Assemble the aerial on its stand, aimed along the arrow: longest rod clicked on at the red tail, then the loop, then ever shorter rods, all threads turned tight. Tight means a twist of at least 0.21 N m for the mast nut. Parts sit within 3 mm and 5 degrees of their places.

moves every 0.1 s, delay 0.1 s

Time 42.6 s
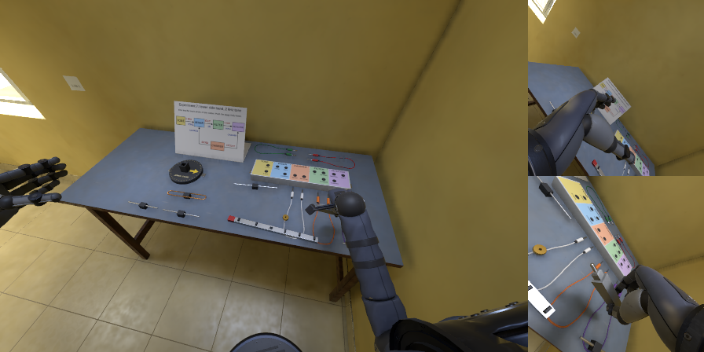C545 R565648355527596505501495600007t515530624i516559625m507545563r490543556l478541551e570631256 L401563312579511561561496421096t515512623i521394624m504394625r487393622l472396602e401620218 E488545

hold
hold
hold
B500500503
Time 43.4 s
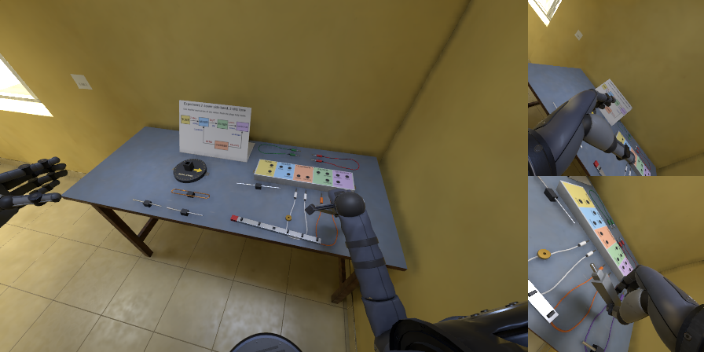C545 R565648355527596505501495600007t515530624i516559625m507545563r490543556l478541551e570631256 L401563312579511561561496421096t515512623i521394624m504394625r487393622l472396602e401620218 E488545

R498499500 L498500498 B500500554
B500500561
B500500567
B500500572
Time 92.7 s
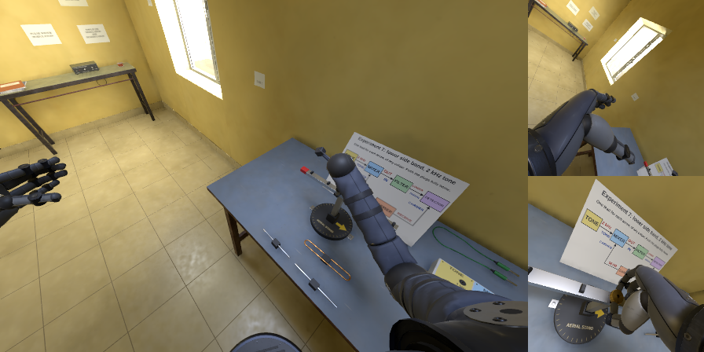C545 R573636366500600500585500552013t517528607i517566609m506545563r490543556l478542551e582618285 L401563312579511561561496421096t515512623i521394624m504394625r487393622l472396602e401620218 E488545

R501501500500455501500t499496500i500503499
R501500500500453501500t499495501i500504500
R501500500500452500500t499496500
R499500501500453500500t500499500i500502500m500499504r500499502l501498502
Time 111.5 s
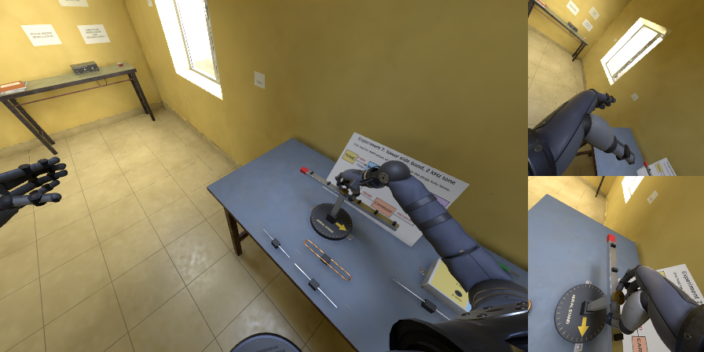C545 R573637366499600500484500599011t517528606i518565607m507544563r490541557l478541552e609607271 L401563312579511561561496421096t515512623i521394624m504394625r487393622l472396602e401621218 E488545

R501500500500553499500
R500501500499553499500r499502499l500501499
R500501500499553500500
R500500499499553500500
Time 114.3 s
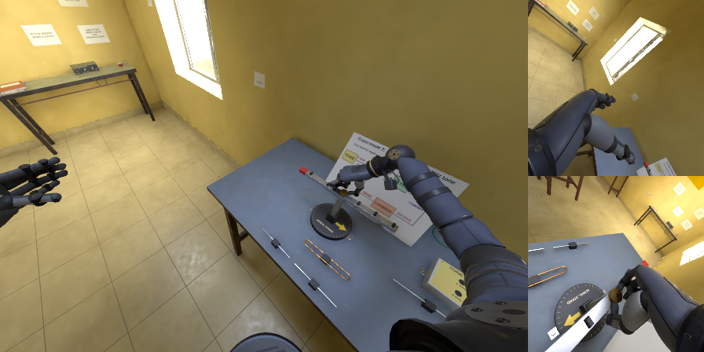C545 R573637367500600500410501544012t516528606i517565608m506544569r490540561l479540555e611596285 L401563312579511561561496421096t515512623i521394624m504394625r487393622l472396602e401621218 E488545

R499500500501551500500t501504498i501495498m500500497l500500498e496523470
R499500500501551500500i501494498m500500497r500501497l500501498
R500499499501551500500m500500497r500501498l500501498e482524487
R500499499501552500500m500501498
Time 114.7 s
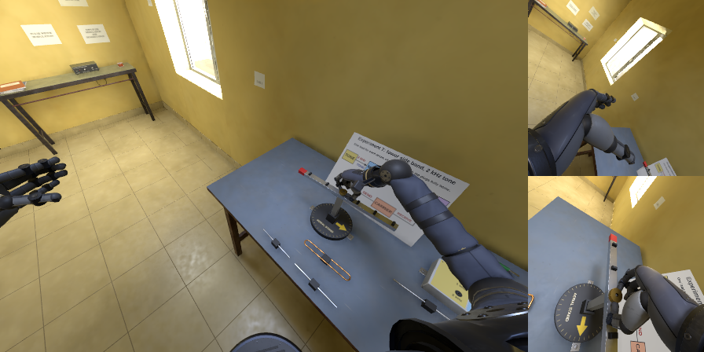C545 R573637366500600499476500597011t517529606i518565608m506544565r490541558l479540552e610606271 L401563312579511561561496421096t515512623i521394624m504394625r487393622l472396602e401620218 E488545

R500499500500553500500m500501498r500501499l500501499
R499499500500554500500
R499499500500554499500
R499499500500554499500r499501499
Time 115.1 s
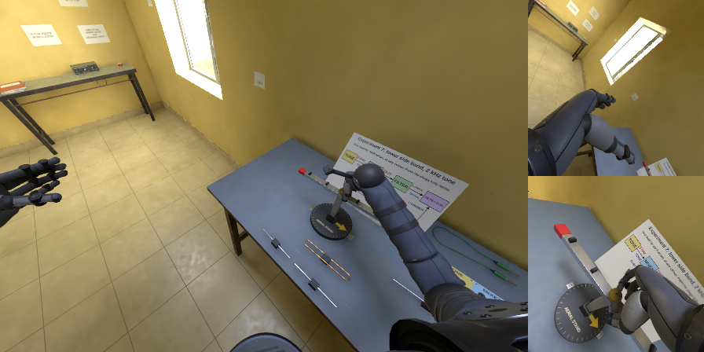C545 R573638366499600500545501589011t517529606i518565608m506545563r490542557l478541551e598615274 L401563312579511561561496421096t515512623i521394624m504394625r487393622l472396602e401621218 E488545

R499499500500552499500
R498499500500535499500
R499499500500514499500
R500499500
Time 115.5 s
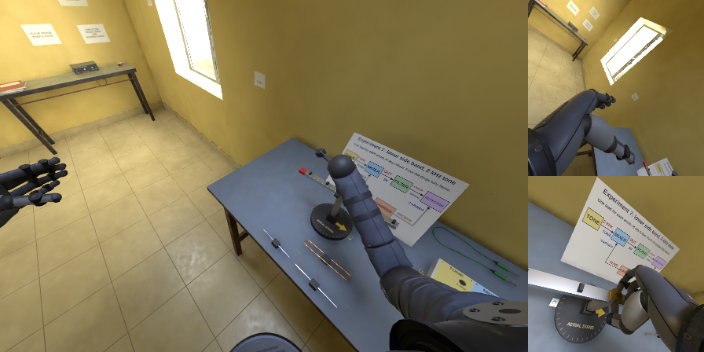C545 R573637365499600500588501547011t517529606i517565608m506545563r489543556l478541551e580620283 L401563312579511561562496421096t515512623i521394624m504394625r487393622l472396602e401621218 E488545

hold
Rt501501499i501496498
Rt501500500i500498499m500500501
Rm500500502r500500501l501500501
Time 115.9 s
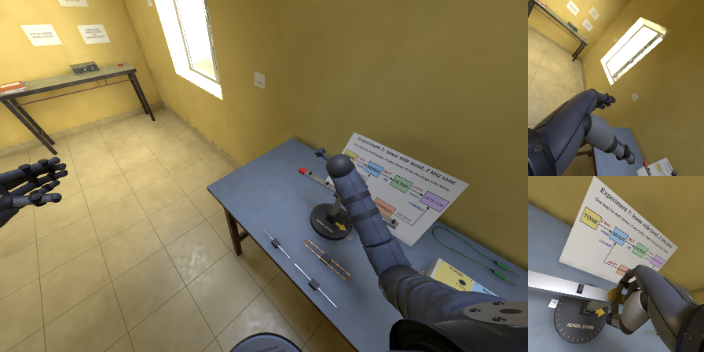C545 R573637365500600500588500547011t517529606i518565608m506545563r489543556l478541551e579620284 L401563312579511561561496421096t515512623i521394624m504394625r487393622l472396602e401621218 E488545

R500499501m500499503r500499502l501499502
hold
Rt501501499i501496499m500500502r500499502
Ri501496498r500500501
Rt501502499i501495498m500500499r500501500
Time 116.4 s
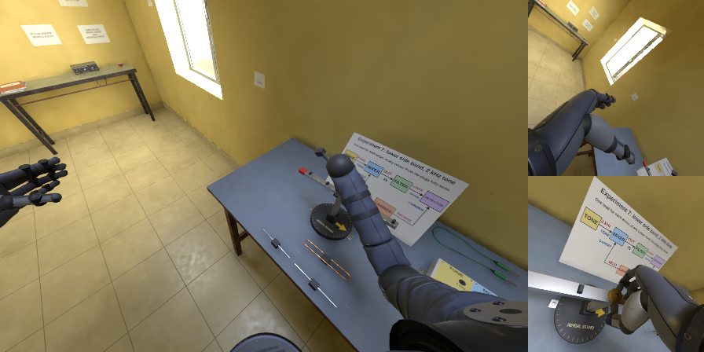C545 R573637366500600500588500547012t517528606i518565608m506544566r490541559l479540553e579620284 L401563312579511561561496421096t515512623i521394624m504394625r487393622l472396602e401621218 E488545

Ri500497499m500500499
Rt500501500i500499500r500500499
R499500501500492500500t500499500i500502500m500500501r500499500
R500500501500471500500t500497500i500503500
R501500501500454500500t500496500i500504500e543493475
R501500500500448500500t500496500
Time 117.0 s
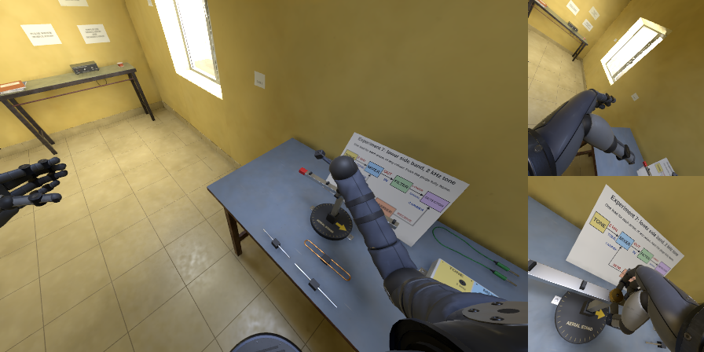C545 R573637366500600500577500563014t517527607i517568608m506544566r490541559l479540553e584620281 L401563312579511561561496421096t515512623i521394624m504394625r487393622l472396602e402621218 E488545

R501500500500447500500
R500500500500447501500i500501500
R499499501500447501500i500501499m500500502r500500502l500500502
R499500501501447501500m500499505r500498503
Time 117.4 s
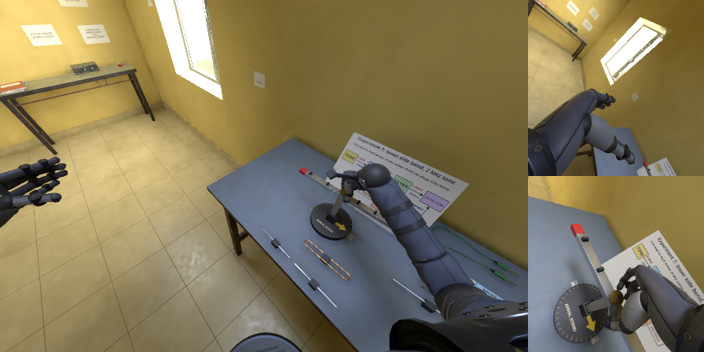C545 R573637366500600499498501600019t517523607i517570609m506544566r490541559l479540553e607608272 L401563312579511561561496421096t515512623i521394624m504394625r487393622l472396602e401620218 E488545

R500500501501448501500m500500506r500498503
R501500501500449501500m500500505r500498503l500500502e511479517
R501499501500449501500t500505500i500495500m500500504r500501505l501499505
R499500501500448501500r500501504l501499504
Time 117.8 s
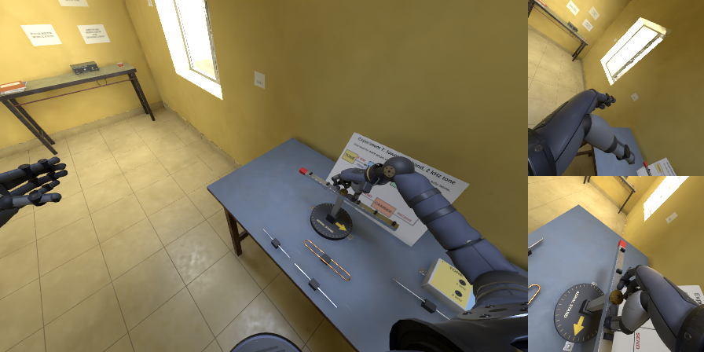C545 R572637367501600500434501575019t517523607i517571608m506544572r490539562l478540555e614600276 L401563312579511561561496421096t515512623i521394624m504394625r487393622l472396602e401620218 E488545

R499500500500448500500i500495500
R498499500500447500500t500501500i500495500
R499499500500454501500t500499499i500498499m500500499
R499499500500474501500t500502498i501496498m500500497r500500497l500500498
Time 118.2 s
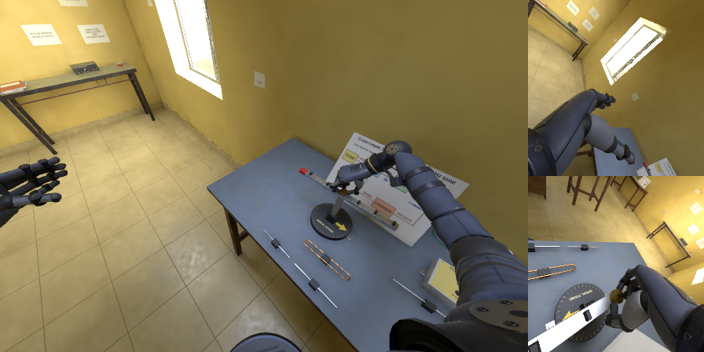C545 R572637366500600500400500505013t517527607i517566608m506543574r490540566l479539559e607595292 L401563312579511561562496421096t515512623i521394624m504394625r487393622l472396602e401620218 E488545

R500500499500499500500t500504498i501496497
R502500499500526499500t500502499i500499499m500500497r500500497l501500497
R502500499500545499500t500502500i500498500m500500497r500500497
R502500499500552500500i500497500m500500497r500500497l500500498
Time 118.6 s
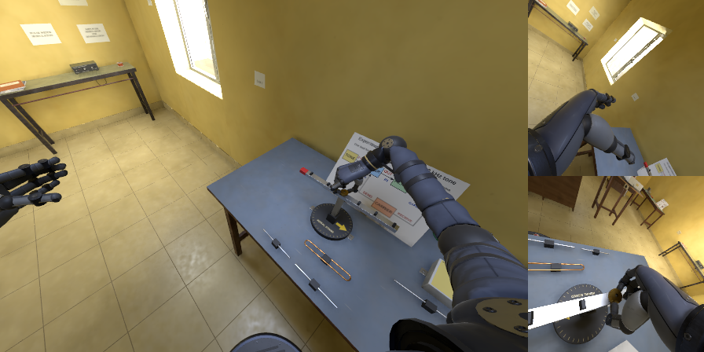C545 R572637367500600500400500510012t517527606i518565607m506543571r490540563l479539557e609596289 L401563312579511561561496421096t515512623i521394624m504394625r487393622l472396602e401620218 E488545

R501499499500553500500t501503500m500500497l500500498e518509459
R499499499501552500500t502503499i501496499m500500497r500500497l500500498e508514464
R498500499501551500500t502504498m500500497l501501498e495523471
R498500499501552500500i501496498m500500497r500501497l500501498
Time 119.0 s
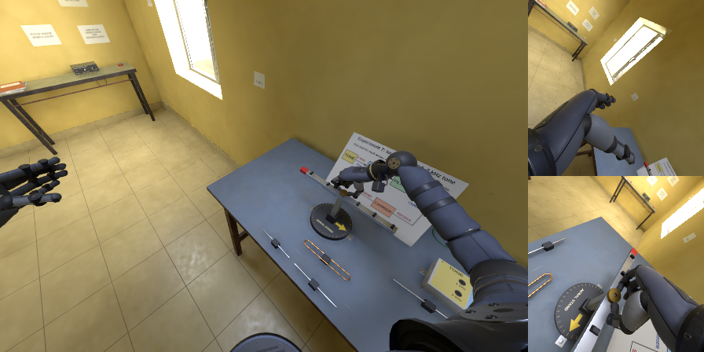C545 R573637367500600499430501571010t516528606i518564607m506543568r490540560l479539555e613599277 L401563312579511561561496421096t515512623i521394624m504394625r487393622l472396602e401620218 E488545

R498499499501554500500t502504499m500500497l500501498e478528489
R498499499501554500500m500501498
R498499499500554500500m500501498r500501499l500501498
R498499500500554499500t502505498i501494498
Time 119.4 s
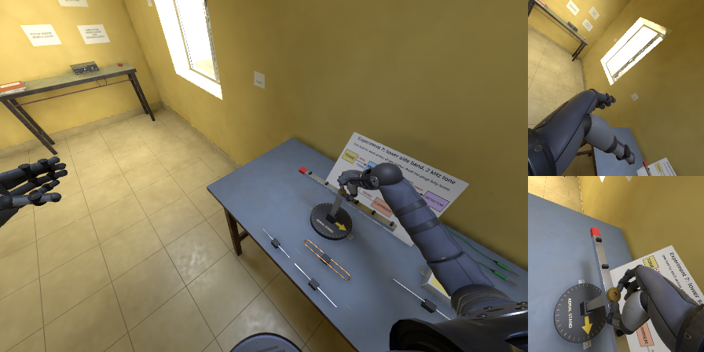C545 R573637366499600500502500600009t516530606i518564607m506544564r490541558l479541552e605611272 L401563312579511561561496421096t515512623i521394624m504394625r487393622l472396602e401620218 E488545

R498499501501554499500
R497499502501553499500r499501499
R497499503500548499500m500501500
R497499503500529499500t504505498r499501499
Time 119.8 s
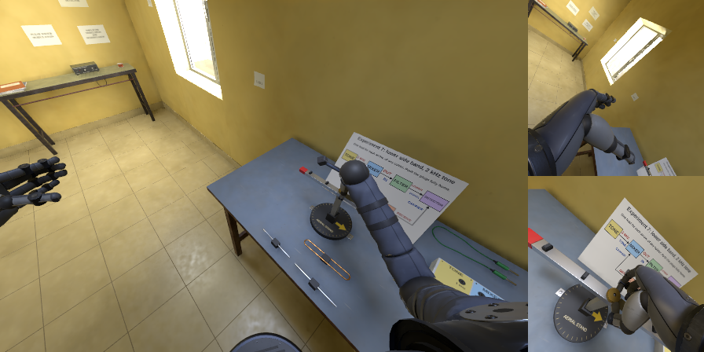C545 R573637366499600500574501568009t515530606i518563607m506544563r490542557l478541551e585620280 L401562312579511561562496421096t515512623i521394624m504394625r487393622l472396602e401620219 E488545

R498499503500510499500r500501499
R499499503
hold
R500500501500500500500
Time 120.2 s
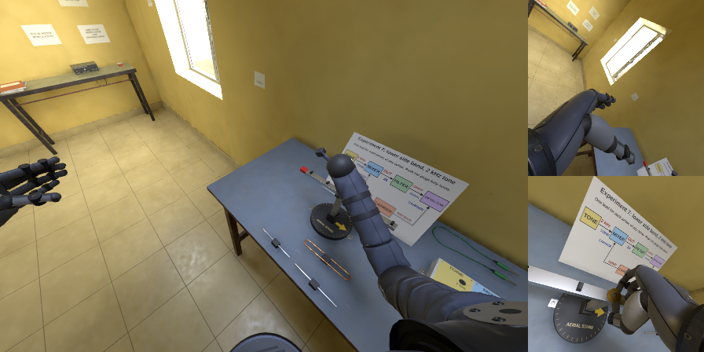C545 R573637365500600500588500547010t515530606i518564608m506545563r490543556l478542551e578620285 L401562312579511561561496421096t515512623i521394624m504394625r487393622l472396602e401620219 E488545

hold
hold
hold
R499500502i500495498
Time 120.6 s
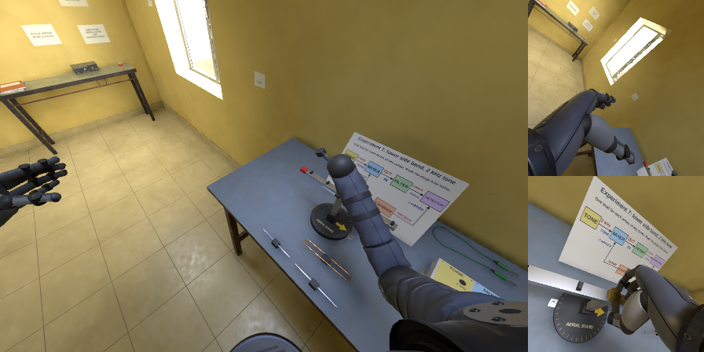C545 R573637365500600500588500547010t515530606i518564608m506545563r490543556l478542551e579620284 L401563312579511561561496421096t515512623i521394624m504394625r487393622l472396602e401620218 E488545

R498500504500497500500t501502499i500498499
R498500504500479500500t500499500i500501500
R499500503501459500500t500498500i500502500
R500500503501450500500t500496500i500502500
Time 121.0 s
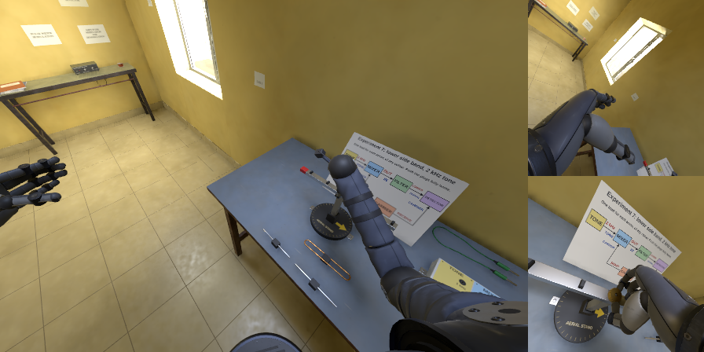C545 R573637366500600500581500559011t515530606i517566608m506545563r490543556l478542551e582620282 L401563312579511561561496421096t515512623i521394624m504394625r487393622l472396602e401620218 E488545

R500500502500448500500t500496500i500502499
R500499501500448500500t500494501i500504499m500499504r500498503l500499501e547477482
R500499501501448501500t501495500m500500506r500498506l501498505
R500499500501448501500t501498500m500500506r500499505l500499504
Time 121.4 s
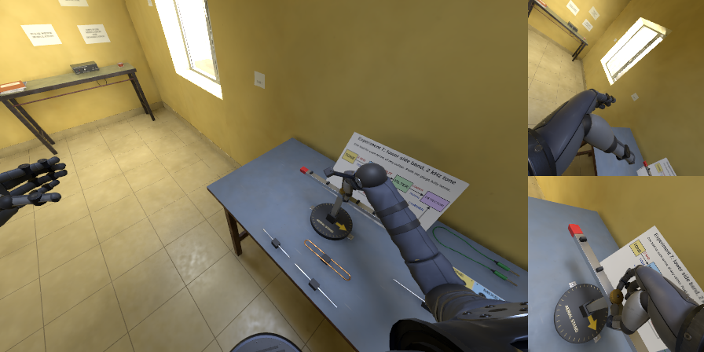C545 R573637366501600499516501599017t515525607i517569607m506545564r490542556l478541551e601614273 L401563312579511561561496421096t515512623i521394624m504394625r487393622l472396602e401620218 E488545

R500499501501452501500m500500506r500499503l500499503
R501499501501471501500m500499505r500500502l501498503
R501499501500490501500m500499504r500500502l501498503
Rt501500500r500500502
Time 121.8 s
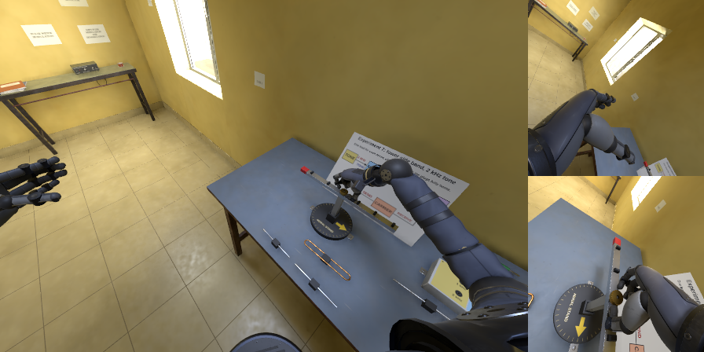C545 R572637366500600500452500588020t516522607i517571607m506544572r490540562l479539556e613603273 L401562312579511561561496421096t515512623i521394624m504394625r487393622l472396602e401620218 E488545

Rr500500502
Rm500500501r500500502l500501501
Rr500500502
Rr500500502l500501501
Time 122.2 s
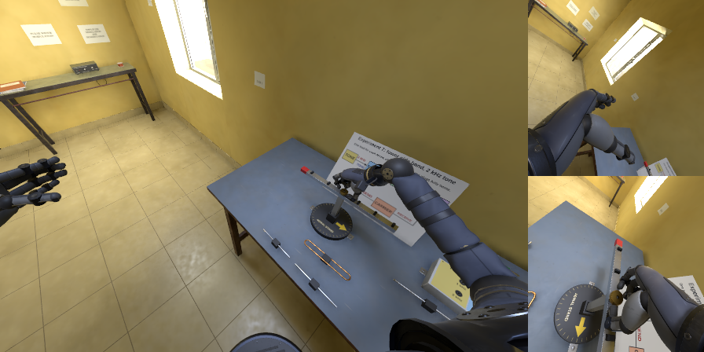C545 R573637367500600500452500588020t517522607i517571607m506544574r490540564l479538558e613603273 L401563312579511561561496421096t515512623i521394624m504394625r487393622l472396602e401620218 E488545

Rl500500501
hold
R500500499
hold
hold
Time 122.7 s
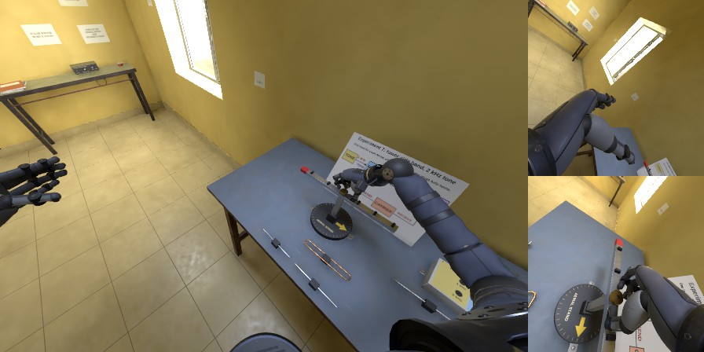C545 R573637366500600500452500588020t517522607i517571607m506544574r490540566l478539559e613603273 L401563312579511561561496421096t515512623i521394624m504394625r487393622l472396602e401620218 E488545

hold
R500500499t500505500i500495501
hold
Ri500495500
Ri500495500
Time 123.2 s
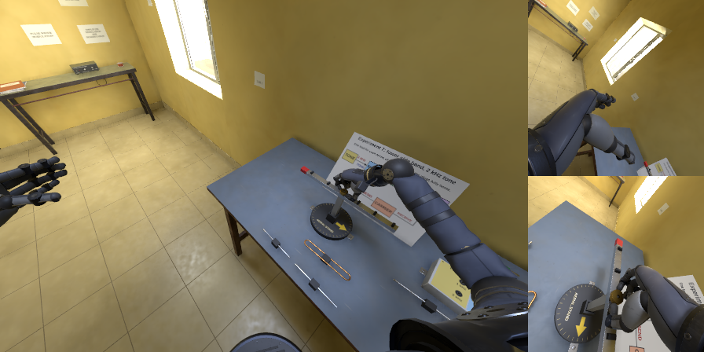C545 R573637366500600500452500588015t517526607i517568608m506544574r490540566l478539559e613603273 L401563312579511561561496421096t515512623i521394624m504394625r487393622l472396602e401620218 E488545

Rt500497499i500499499
Rt501507497i502491496m500500498r500500499l501501499
Rt502517492i504483490m500500497r500500497l501501498
Rt503524489i505478487m500500497l501501497
Ri503480488m500500497r500500497
